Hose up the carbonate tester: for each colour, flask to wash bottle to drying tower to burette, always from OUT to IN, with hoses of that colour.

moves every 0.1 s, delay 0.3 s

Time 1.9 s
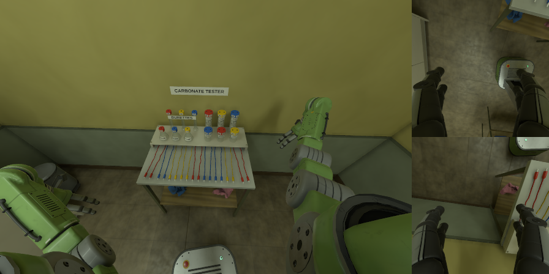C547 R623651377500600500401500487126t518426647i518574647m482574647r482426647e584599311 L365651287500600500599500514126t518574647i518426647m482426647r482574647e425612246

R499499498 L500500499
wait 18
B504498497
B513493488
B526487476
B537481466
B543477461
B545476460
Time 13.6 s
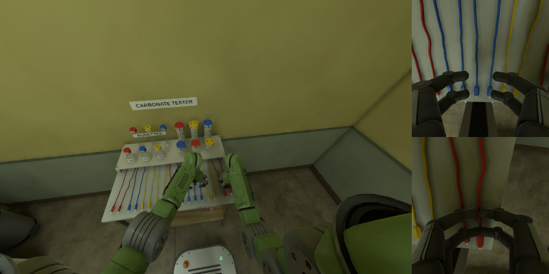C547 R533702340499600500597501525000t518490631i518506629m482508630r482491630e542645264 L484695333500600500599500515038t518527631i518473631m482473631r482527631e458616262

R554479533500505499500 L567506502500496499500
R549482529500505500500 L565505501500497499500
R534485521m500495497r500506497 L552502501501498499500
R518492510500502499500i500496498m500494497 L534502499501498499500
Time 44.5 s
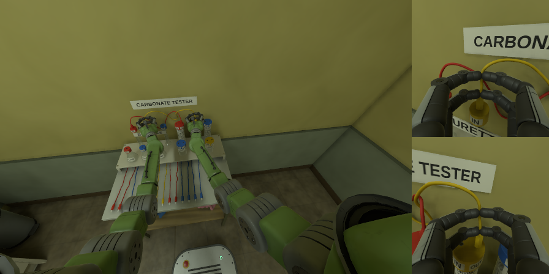C546 R479636427491497599598482509000t518492631i518506632m482506631r482492631e519630298 L402636415453496588588499547000t518509632i518495632m482493631r482508631e440631286

R502511500 L501510500
R501502500 L501502500
R501496498 L501495498
R501496497 L502494497
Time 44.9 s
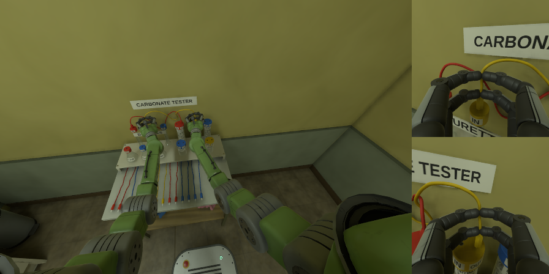C546 R479635425491499600598482509000t518492631i518506632m482505631r482491631e520631296 L402635413453498588588499547000t518509632i518495632m482493631r482507631e441631283

hold
hold
hold
L501496498
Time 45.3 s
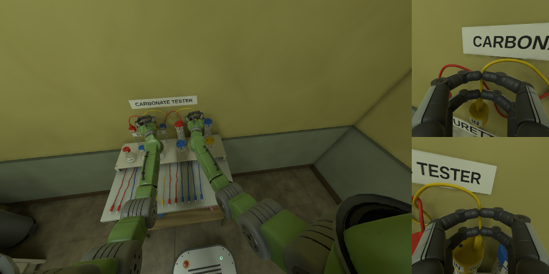C547 R480633422491501600598481509000t518492631i518506632m482505631r482491631e521632290 L403634410453500588588500547000t518509632i518495632m482494631r482507631e442631278

Rt500517487i500474479m500475480r500525481 Li500525479m500525480
R502498496t500509491i500484486m500485487r500516487 L502496497t500490491i500516486m500516487r500484487
R502498494t500494497i500504495m500505496r500497496 L503497495t500505497i500495496m500496496r500504496
R502498490500500501500t500483499i500519498m500520499r500484499 L505496491t500516499i500480499m500481499r500518499
R503498484498501502500t501481501i500522500m500523500r500481500 L507496485498500499500t501518501i500476500m500478500r500521500
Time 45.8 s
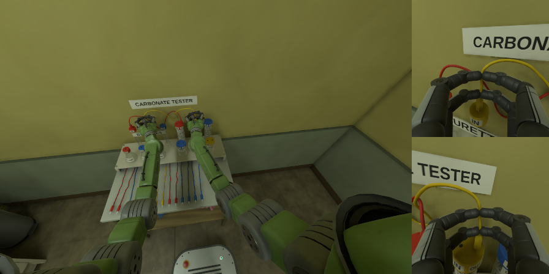C547 R480634421491500600598482509000t518492631i518506632m482505631r482491631e521632289 L403634410453500588588500547000t518509632i518495632m482494631r482507631e442631277

R505498472494501503500i500519502r500483501 L510500473494500497500t501517501r500518501
R506499462491502506500t500495501i500509501m500508501r500492501 L512502463491500496500t500506500i500492500m500492500r500508500
R507505449487502508500i500502500r500498500 L512506451489501494500i500498500m500498500r500502500
R508511441485501508500e515520460 L510510442487502493500t500498500e504501449
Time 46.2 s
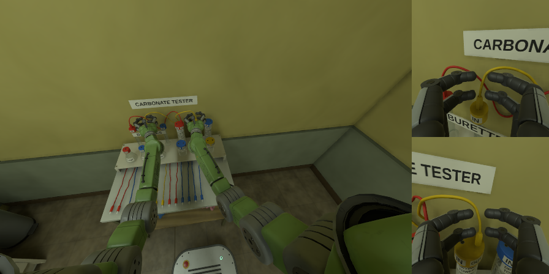C547 R480633417491502600598483509031t518475631i518522630m482523630r482477630e523636284 L405633406453501588588500547032t518525631i518477630m482477630r482523630e443631271

R509522440482500507500e517518462 L510520441485503492500t500498500e504501449
R508532445480501505500t500500499e515514468 L512530446483503492500m500501500
R506543454478501502500 L514542455481503492500
R505552461476500499500 L517551463479503491500
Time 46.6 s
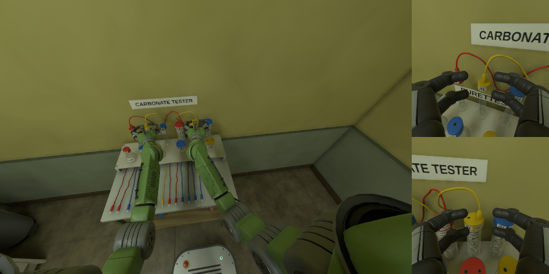C547 R483637396491520598599495510039t518473631i518527630m482528631r482473630e529643269 L410636386456520588589500545040t518528631i518473630m482472630r482528630e445631252

R504553464473500498500 L519553467476504490500
R504549465472500497500 L520549468474504489500
R503545465470500497500 L521546467473504489500
R503542465470500497500 L521543467472503489500
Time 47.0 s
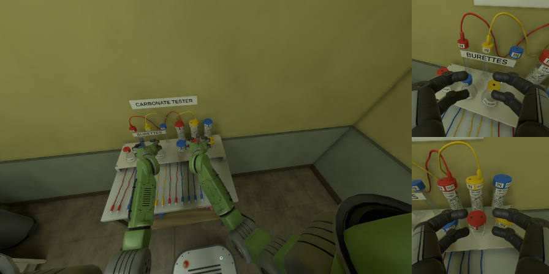C547 R485656378491550586599500510038t518473630i518527630m482528631r482473630e533646262 L416654368464548580591500541038t518527631i518473630m482473630r482528630e446630241

R504539462469500496500 L522540466471504489500
R505538459469500496500 L522535465471506489500
R505536454469500497500 L523531462471508491500
R506533450470500497500 L523527459471510492500
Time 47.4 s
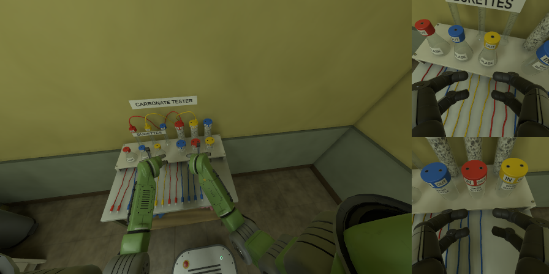C547 R486675362493580559599500511038t518473630i518527630m482528631r482473630e532644263 L425674355478579557594500535038t518527631i518473630m482473630r482527630e446626242

R506529451472500497500 L522522460473510493500
R506525457476500497500 L520519463475509494500
R504517472484500497500 L514514473481507497500
R503509486491501498500 L508509484489504499500
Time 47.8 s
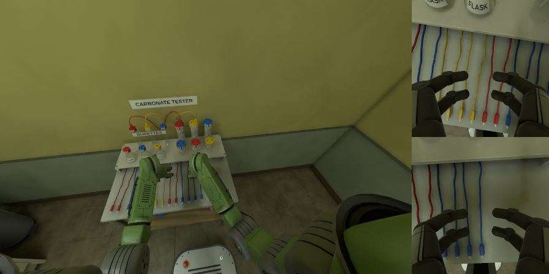C547 R488690341497598521599500512038t518473630i518527630m482528631r482473630e532643265 L435686338494597524597500523038t518527631i518473630m482473630r482527630e446623246

R501503495 L503504492494501499500
R501501497 L501502496
L500500498499500500500
R501499499500500500500 L500500499
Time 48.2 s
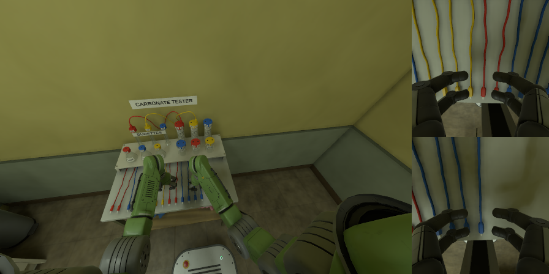C547 R490696331500600501599500511038t518473630i518527630m482528631r482473630e531643265 L441691328500600502599500514038t518527631i518473630m482473630r482527630e446621250

hold
hold
hold
hold
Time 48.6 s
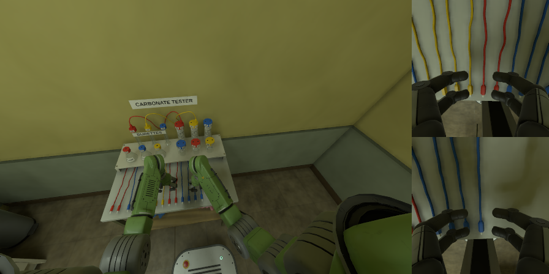C547 R490696330500600501599500511038t518473630i518527630m482528631r482473630e531643265 L441692327500600500599500514038t518527631i518473630m482473630r482527630e446621250

R500500500
R500501500 L500500500
hold
R500500499
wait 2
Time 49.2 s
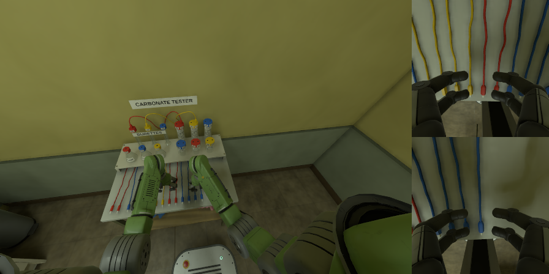C547 R490697331500600501599500511038t518473630i518527630m482528631r482473630e531643266 L441692328500600500599500514038t518527631i518473630m482473630r482527630e446621251

R500503499t500505500i500495500m500495500r500505500
R500507499499499500500
R500512499m500495500
R501516500i500495500m500495500r500505500
R501518499500499501500t500501500i500496500m500495500r500505500
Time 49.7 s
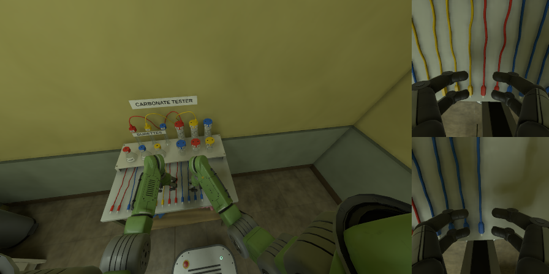C547 R489698331500600500599500511032t518476630i518524630m482524631r482476630e531643266 L441692328500600500599500514038t518527631i518473630m482473630r482527630e446621251

R500517499t500502500i500495500m500495500
R500513499t500503500i500495500m500495500r500505500
R500509499t500504500i500496500m500495500r500505500
R501505499t500504500i500495500m500495500
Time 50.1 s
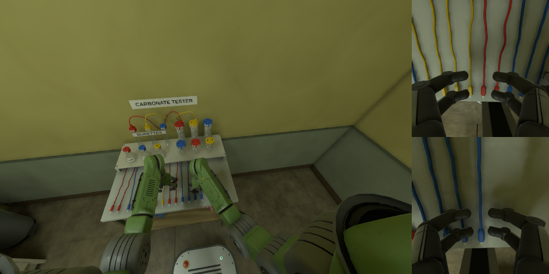C547 R490705331500600499599500513025t518479630i518519630m482519631r482481630e531644266 L441692328500600500599500514038t518527631i518473630m482473630r482527630e446621251

Rt500504500i500496500m500495500r500505500
Rt500504500i500496500m500495500
Rt500504500i500495500m500495500r500505500
Rt500504500m500495500r500505500
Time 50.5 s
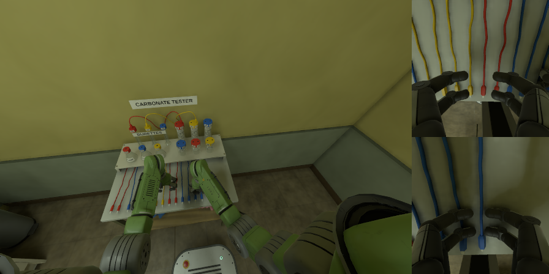C547 R489707331499600500599501513015t518483630i518514630m482513630r482485630e531644266 L441692328500600501599500514038t518527631i518473630m482473630r482527630e446621251

Rt500504500i500495500m500495500r500505500
R502500498500500499500t500504500i500495500m500495500r500505500
R502497499t500504500m500495500r500505500
R503488500t500505500i500495500m500494499r500501499
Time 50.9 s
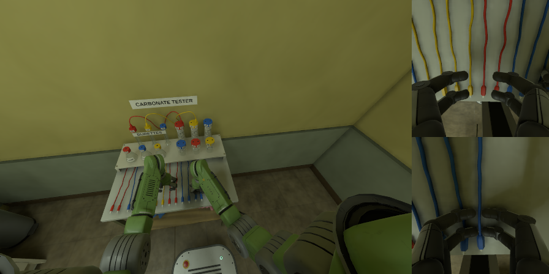C547 R489707331499600500599501513006t518487631i518509630m482508631r482489631e531644266 L441692328500600500599500514038t518527631i518473630m482473630r482527630e446621251

R506479502t500505500i500495500m500494499 L504500499
R517473509t500505500m500498499 L516501499
R530473518t500502498i500497498m500497498r500504498 L530502500
R544475527500499500500t500504496i500493495m500494496r500509496 L548504502
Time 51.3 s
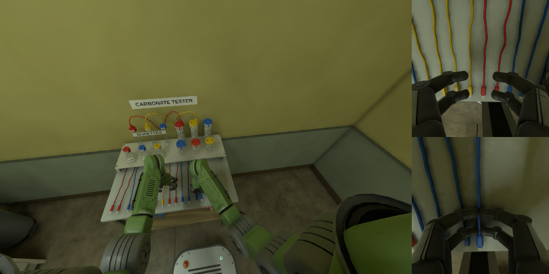C547 R490703331500600500599500513000t518491632i518506632m482506632r482488632e531644266 L441692328500600500599500514038t518527631i518473630m482473630r482527630e446621251

R552478533t500507495i500490493m500490494r500512494 L562507503
R554480534t500508495i500489493m500489493r500512494 L568508502
R549482531 L564507502500499499500
R535486522500499499500 L550505501e515500513
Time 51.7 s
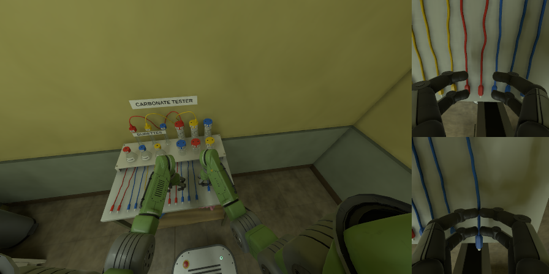C547 R507693342499600500599501514000t518491632i518506632m482505631r482489631e535641271 L459694329499600500599501514038t518527631i518473630m482473630r482527630e450623253

R520491512e504497511 L532503500e511496509
R508496504e501501505 L516501499e505497505
R502498500e500502502 L506500499e502500503
Re500500501 Le501500502
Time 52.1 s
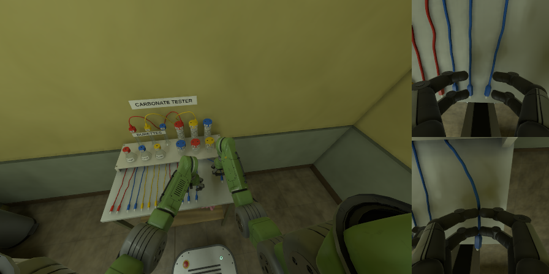C547 R521688351499600500599501515000t518491632i518506632m482505631r482489631e537638277 L479697329499600500599501515038t518527631i518473630m482473630r482527630e455623256

hold
L499499499500500500500
L500499499
L500500499t500498500i500503500m500502500r500497500
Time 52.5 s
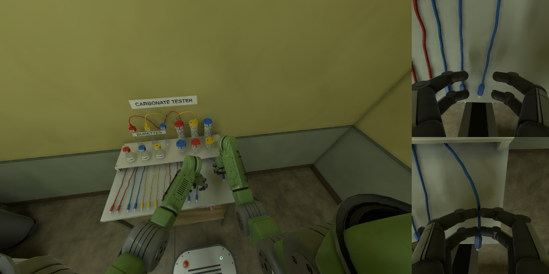C547 R522687352500600500599500515000t518491632i518506632m482505631r482489631e538638277 L481696329500600500599500515038t518527631i518473630m482473630r482527630e456622257

R500499499 L501503499500503500500t500496500i500505500m500505500r500495500
L502506499500505500500t500496500
L504512499500509500500t500497500i500505500m500505500r500495500
L506516499500512500500t500498500i500505500m500505500r500495500
L505518500500510500500t500498500i500505500m500505500r500495500
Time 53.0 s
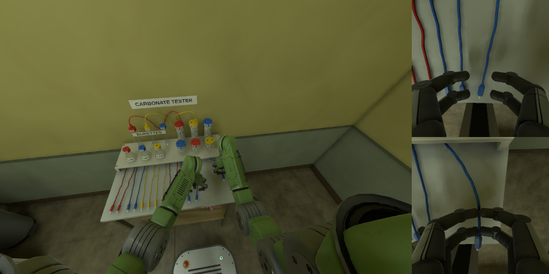C547 R522686352500600500599500515000t518491632i518506632m482505631r482489631e538638277 L482698330500600500599500512031t518524631i518476630m482477630r482524630e456622258

L503517500500507500500t500497500i500505500m500505500r500495500
L501513499t500496500i500505500m500505500r500495500
L500509499t500496500i500505500m500505500r500495500
L500504499t500496500i500505500m500505500r500495500
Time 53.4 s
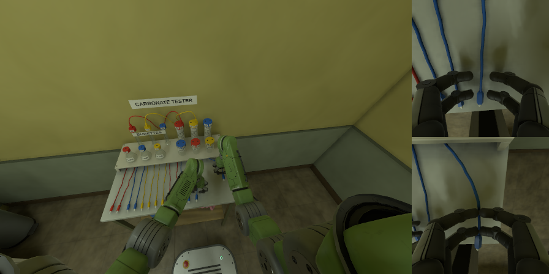C547 R522687352500600500599500515000t518491632i518506632m482505631r482489631e538638277 L484705330500600499600500498023t518521631i518482630m482482630r482518630e457624260

Lt500496500i500505500m500505500r500495500
Lt500496500i500504500m500505500r500495500
Lt500496500i500504500m500504500r500496500
Lt500496500i500504500m500504500r500496500
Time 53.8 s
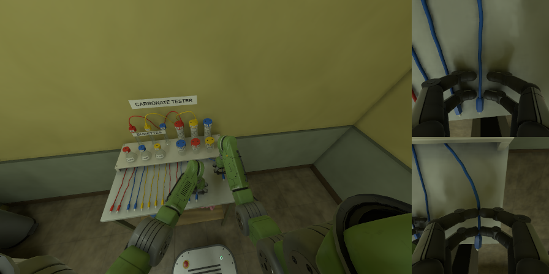C547 R522687352500600500599500515000t518491632i518506632m482505631r482489631e538638278 L484707330500600500600500497012t518516630i518488630m482488630r482513630e458625260

Lt500496501i500504501m500504501r500496501
L499499498t500496500i500504500m500505500r500495500
L499496498t500496500i500505500m500505500r500495500
L499487499t500495500i500505500m500501499r500499499
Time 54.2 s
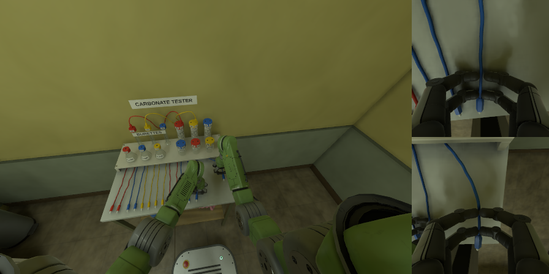C547 R522687352500600500599500515000t518491632i518506632m482505631r482489631e538638278 L484707330500600500600500497003t518511630i518492630m482491631r482509631e458625260

L499475502501500500500t500495500i500506500
R500497500502501500500 L497463509502500500500t500499499i500503498m500504498r500496498
R499495502505501500500 L494457516504499500500t500496496i500507495m500508496r500492496
R497489508511502501500 L488456525511497499500t500494495i500510493m500511495r500489495
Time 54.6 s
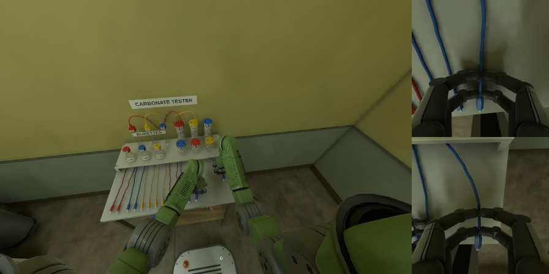C547 R522687352500600500599500515000t518491632i518506632m482505631r482489631e538638277 L484702330500600500600500497000t518509633i518493633m482491632r482509632e457623259

R495482514518503502500 L482461530518494499500t500493495i500511493m500512494r500488494
R493476519524503502500 L477466534524493500500
R492474522528504501500 L474468535527492500500
R492473523529504501500 L473470535529492501500
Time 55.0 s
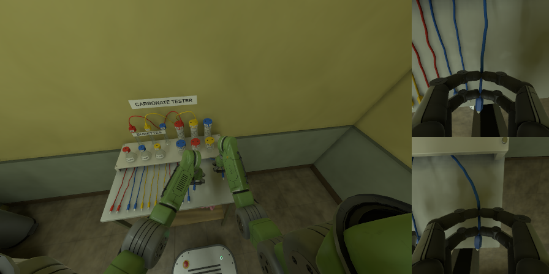C547 R521682356499599514599500512000t518491632i518506632m482505631r482489631e538640273 L479685340501599515600499501000t518509632i518494632m482492632r482508632e455620257

R493473524529504500500 L473470536529491502500
R492471526529503500500 L473469537529491503500
R491468529528503500500 L471466537528491503500
R490463533526502500500 L468462536526492503500
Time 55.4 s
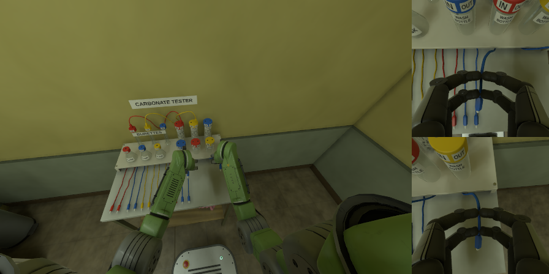C547 R518671367500586552600497506000t518491632i518506632m482505631r482489631e539644265 L468672357496586551599498513000t518509632i518494632m482492632r482508632e452624250

R489459537524502499500 L467458535524493504500
R489456539523501499500 L465456536523492504500
R489455539522501499500 L464456536522492505500
R490455539522501498500 L464456536522492505500
